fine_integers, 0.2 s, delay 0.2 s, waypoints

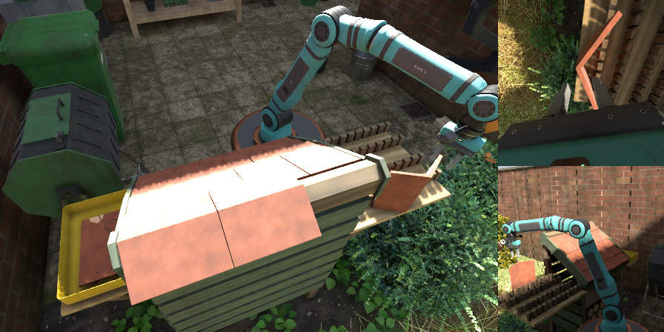R 348 724 941, 8 -6 -100, -32 -95 3, 42. Base. Camera 1204 502 1630, -57 -34 -75, -51 86 0
34753,72406,94073,30540,-4940,1306,4179,0,0,0

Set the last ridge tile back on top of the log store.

28984,73167,91048,31288,-2496,-521,4179,0,-2,-4
